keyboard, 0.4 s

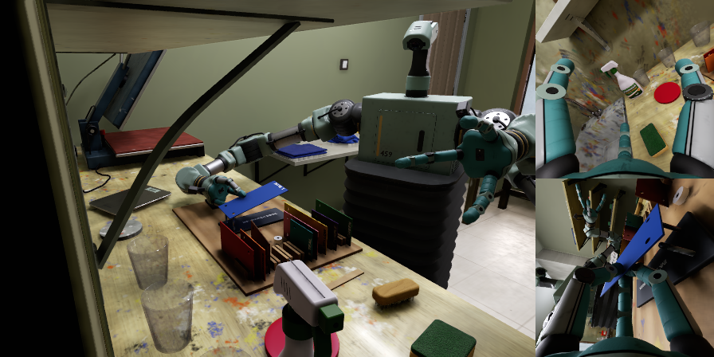R -75 366 908, 78 1 -62, 15 96 21, 0, tips 0 -11 146, 5 3 146, -6 3 146. L 278 158 513, -88 8 -47, -45 16 88, 142, tips 0 82 147, 71 -41 147, -71 -41 147. Base. Camera 445, 0 32 95, 100 1 0

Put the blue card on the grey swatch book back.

R> a1 f7 i1 q1
